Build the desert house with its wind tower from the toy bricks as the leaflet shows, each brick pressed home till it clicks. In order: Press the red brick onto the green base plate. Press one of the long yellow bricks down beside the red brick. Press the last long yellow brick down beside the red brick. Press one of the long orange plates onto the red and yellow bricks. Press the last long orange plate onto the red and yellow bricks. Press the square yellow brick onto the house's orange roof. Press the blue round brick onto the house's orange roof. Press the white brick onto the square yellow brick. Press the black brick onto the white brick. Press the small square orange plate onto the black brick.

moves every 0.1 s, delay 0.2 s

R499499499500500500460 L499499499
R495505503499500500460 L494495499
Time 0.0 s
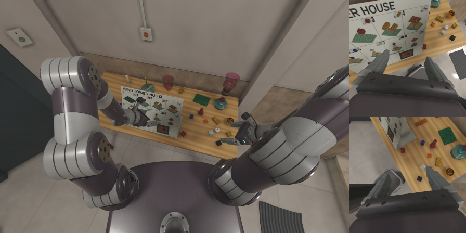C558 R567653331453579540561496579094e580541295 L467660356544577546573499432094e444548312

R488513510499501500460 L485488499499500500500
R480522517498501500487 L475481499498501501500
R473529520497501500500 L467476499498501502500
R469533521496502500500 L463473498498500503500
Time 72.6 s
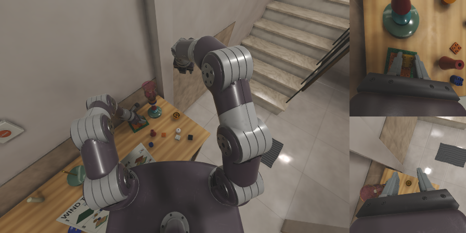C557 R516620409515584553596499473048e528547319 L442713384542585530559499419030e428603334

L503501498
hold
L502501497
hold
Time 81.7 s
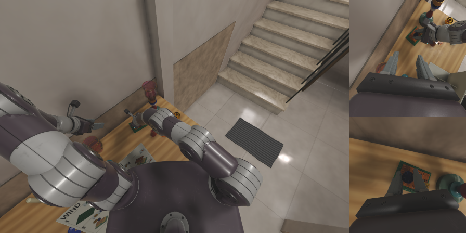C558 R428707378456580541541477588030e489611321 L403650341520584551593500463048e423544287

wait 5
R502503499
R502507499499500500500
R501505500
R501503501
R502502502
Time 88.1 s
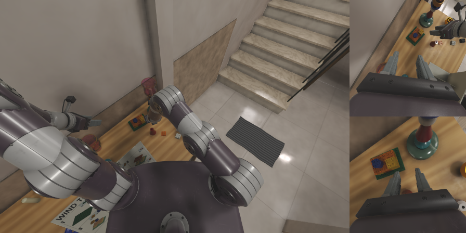C558 R463699378478585548593504537040e496587327 L403644341521584551593500463048e424539287

R537503487500518499500
R537504484500518499500
R537503481500518498500
R538504478500518498500
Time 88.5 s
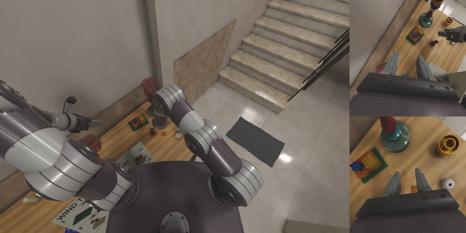C558 R479701372491585552599504510040e497584327 L402644341520584551593500463048e423539287

R538504476500518499500
R539504475500519500500 Le497498502
R545506470500521500500
R543510470499518498500
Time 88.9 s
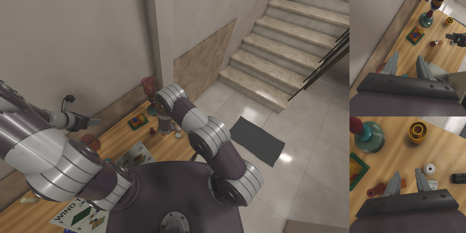C558 R494700364506585552599502484040e500583322 L402642341520584551593500463048e424538286

R532508477499514498500
R523505483499510499500
R513502490499505499500
hold
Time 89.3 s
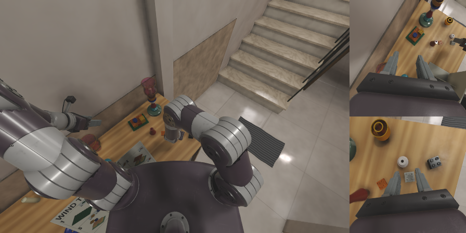C558 R509704354519585548593501463040e507586315 L402643341520584551593500463048e423538287

hold
hold
hold
R495508502500499500511
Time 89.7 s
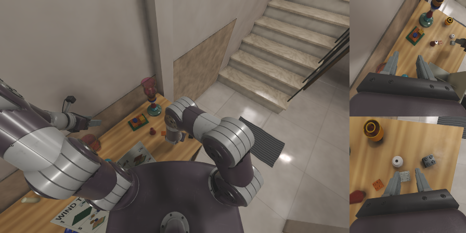C558 R510704353520586548592500462040e507586315 L402643341520584551593500463048e423538287

R490516506
R493518505
R498518501500499501500
R500512500
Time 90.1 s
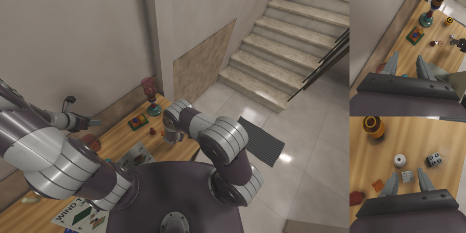C558 R507710355520586548593499462051e504592316 L402643341520584551593500463048e423538287

R501504499
Re510506486
Re510505486
Re510505487
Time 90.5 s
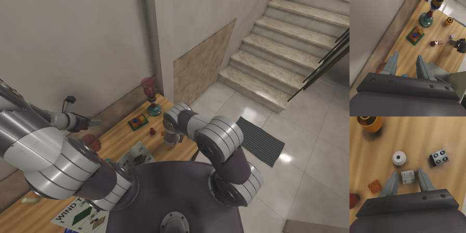C558 R507713355519586548593500463051e504596316 L402643341520584551593500463048e423538287

hold
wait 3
R500499499501500500466
hold
R501499500500500500500
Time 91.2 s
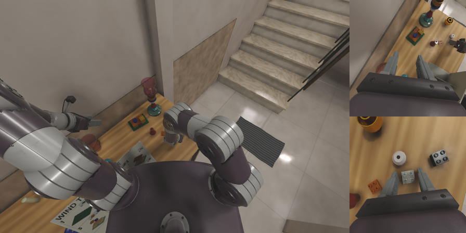C558 R506713355519586548593500463037e504596316 L402643341520584551593500463048e423538287

hold
hold
hold
R501487499e504490494
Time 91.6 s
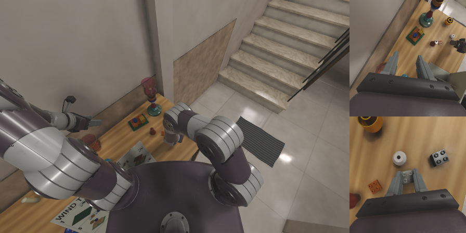C558 R506713355519586548593500463030e505596316 L402643341520584551593500463048e423538287

R498474500500499500500e508479489
R488468504500494500500e507474488
R477466510500489500500e503474491
R467470515500486501500e498478496 Le502502499
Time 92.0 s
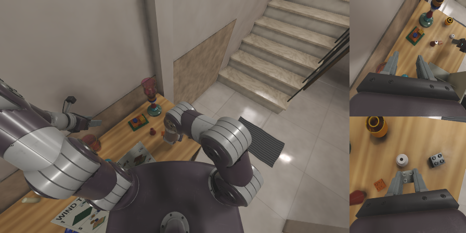C558 R504705356517586549594500467030e507589312 L402643341520584551593500463048e423538287

R460476518500484501500e495485500
R458479519500482502500e494489503
R458482520500483503500
R458486519500483504500
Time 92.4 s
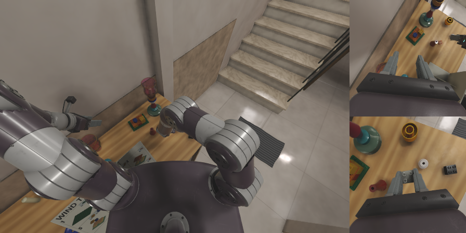C558 R487694363504586551600501491030e505581312 L402643341520584551593500463048e423539287

R458489519500483505500
R461491518500483506500
R463494516500483506500
R464496515501484506500
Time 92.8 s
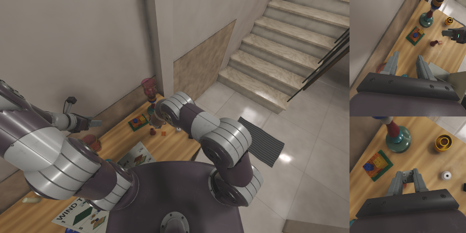C558 R469689372485586550598507516030e503581315 L402644341520584551593500463048e423539287

R465498514502484506500
R467501514503484506500
R470503513504484507500
R474507513506485507500
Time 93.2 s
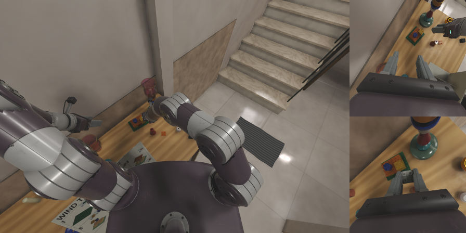C558 R453689379467582546591514540030e502588318 L402644341520584551593500463048e423539287

R479511513507487507500
R487516508505491505500
R495518503503496503500
R500513500
